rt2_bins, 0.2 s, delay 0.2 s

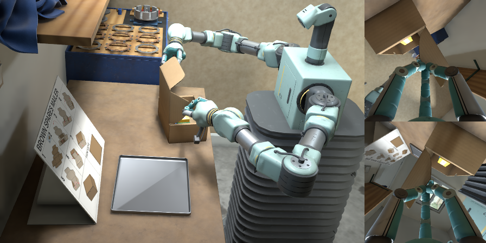R 515 -189 1022, 8 95 -31, -100 7 -4, 0, tips 0 -5 145, 6 5 146, -6 5 145. L 462 101 1020, 41 -86 -31, 91 42 4, 0, tips 0 9 146, 8 -3 147, -5 -2 145. Base. Camera 618 1448 1787, -8 -85 -52, -100 5 8

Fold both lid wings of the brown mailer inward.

0 126 142 128 128 128 128 255 128 126 129 130 130 129 125 130 129 132 114 129 128 128 128 255 128 132 129 131 126 130 124 126 130 128 128 128
